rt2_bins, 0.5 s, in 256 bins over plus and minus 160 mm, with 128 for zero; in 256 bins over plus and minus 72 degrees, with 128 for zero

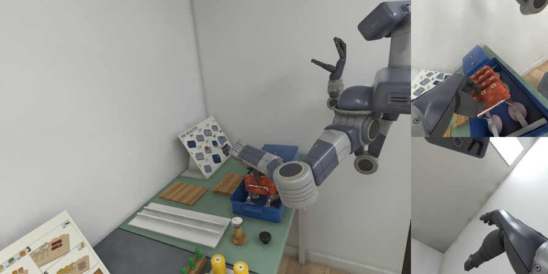R 334 -154 630, 66 14 74, -69 -27 67, 96, tips 15 -12 123, 21 106 124, 4 106 125, -13 107 122, -28 104 102. L 431 248 153, 7 -12 -99, -32 94 -14, 6, tips 16 -37 124, 15 -71 125, 6 -45 63, -10 -43 56, -22 -42 51. Base. Camera -156 993 694, 73 -60 -33, -66 -73 -13

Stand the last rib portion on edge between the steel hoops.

0 128 128 128 128 128 128 0 128 128 128 128 128 128 128 128 128 128 128 128 128 128 128 129 128 115 128 128 128 255 128 128 128 128 128 128 128 128 128 128 128 128 128 128 128 128 128 128
